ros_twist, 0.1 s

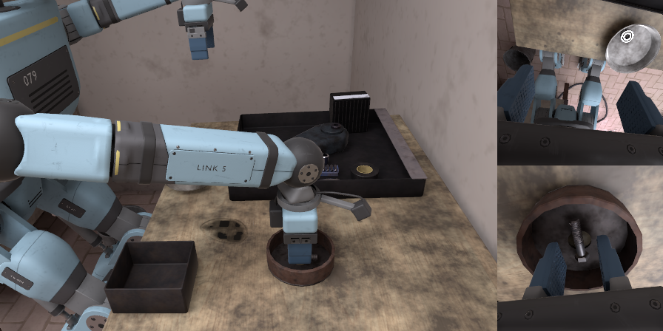R 748 -420 34, 0 0 -100, 1 -100 0, 38. L 540 17 278, 0 0 -100, 0 -100 0, 94. Camera 724 -946 519, -9 85 -51, 100 6 -7

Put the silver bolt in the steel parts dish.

right_twist: {linear: {x: -0.001, y: 0.001, z: -0.042}, angular: {x: 0.00, y: 0.00, z: 0.03}}
right_gripper: {position: 0.038}
left_twist: {linear: {x: 0.000, y: 0.000, z: 0.000}, angular: {x: 0.00, y: 0.00, z: 0.00}}
left_gripper: {position: 0.094}
